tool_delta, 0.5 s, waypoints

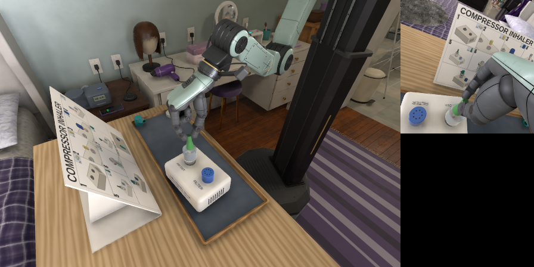R -32 379 428, 5 98 -17, -96 0 -28, 0, tips 20 44 148, 22 71 150, 8 54 76, -13 51 67. Camera 574, 0 66 75, 100 0 0

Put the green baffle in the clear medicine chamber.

R494501506500500500500t503516494i502484494m500499500r500499501
